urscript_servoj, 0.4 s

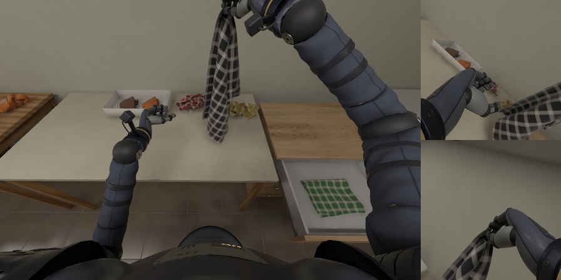R joints 80 37 -53 103 34 -38 44, 654 -48 1385, 72 47 -51, 42 28 86, 0, tips 16 47 121, 20 59 126, 4 55 124, -13 52 122, -28 54 109. L joints 3 15 -6 130 8 -52 90, 553 165 1100, 66 -71 -24, -73 -68 0, 39, tips 15 -20 124, 21 -74 125, 4 -74 125, -13 -74 122, -28 -76 109. Torso joints 765. Base. Head 0 52. Camera 125 0 1469, 62 0 -79, 0 -100 0
servoj([1.3999, 0.6376, -0.9251, 1.8013, 0.5921, -0.6662, 0.7748]) # right
rq_move(255) # right
set_thumb([0.016, 0.047, 0.121]) # right
set_index([0.020, 0.059, 0.126]) # right
set_middle([0.004, 0.055, 0.124]) # right
set_ring([-0.013, 0.052, 0.122]) # right
set_little([-0.028, 0.054, 0.109]) # right
servoj([0.0555, 0.2559, -0.1019, 2.2746, 0.1483, -0.9101, 1.5711]) # left
rq_move(151) # left
set_thumb([0.015, -0.020, 0.124]) # left
set_index([0.021, -0.074, 0.125]) # left
set_middle([0.004, -0.074, 0.125]) # left
set_ring([-0.013, -0.074, 0.122]) # left
set_little([-0.028, -0.076, 0.109]) # left
set_torso([0.765])
set_base([0.000, 0.000, 0.0000])
set_head([-0.0012, 0.9068])

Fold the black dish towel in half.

set_thumb([0.021, 0.076, 0.104]) # right
set_index([0.020, 0.037, 0.116]) # right
set_middle([0.005, 0.047, 0.120]) # right
set_index([0.021, -0.073, 0.125]) # left
set_little([-0.027, -0.076, 0.109]) # left
set_base([0.000, 0.000, 0.0001])
set_head([-0.0012, 0.9085])
